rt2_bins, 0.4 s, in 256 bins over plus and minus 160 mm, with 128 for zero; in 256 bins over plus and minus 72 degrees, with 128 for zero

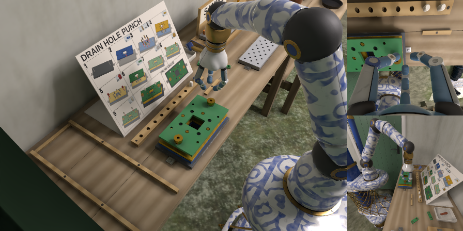R 474 -117 107, 0 0 -100, -52 -85 0, 26, tips 0 -21 146, 19 10 146, -18 11 146. Base. Camera 166 562 768, 37 -56 -75, -82 -57 2

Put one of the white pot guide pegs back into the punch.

0 159 119 125 128 128 210 207 128 128 128 128 128 128 128 128 128 128 128 128
